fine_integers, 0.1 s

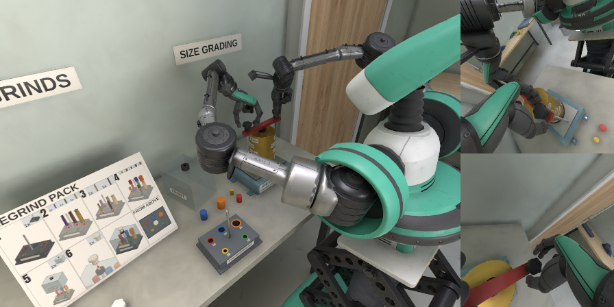R 506 -81 283, 0 0 -100, 64 -77 0, 45, tips 16 16 124, 24 76 126, 6 76 125, -10 40 63, -21 38 57. L 506 78 288, 1 0 -100, 46 89 0, 44, tips 15 -17 124, 24 -75 125, 7 -76 126, -10 -40 63, -22 -40 56. Base. Camera -101 621 712, 66 -50 -56, -63 -78 -5
50643,-8066,28338,29532,10662,55,4545,1592,1570,12443,2407,7637,12588,636,7593,12516,-987,4026,6327,-2117,3843,5697,50559,7821,28753,7425,30436,16,4361,1501,-1697,12448,2408,-7535,12505,652,-7581,12555,-984,-4000,6315,-2186,-3976,5627,0,0,0

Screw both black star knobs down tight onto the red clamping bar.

50619,-7908,28338,26816,16357,51,4349,1484,1744,12443,2401,7663,12556,633,7604,12512,-1018,4011,6474,-2109,3858,5872,50494,7921,28699,1026,31319,52,4341,1485,-1733,12450,2405,-7545,12502,648,-7540,12547,-1001,-4016,6459,-2184,-3982,5794,-10,-1,-1
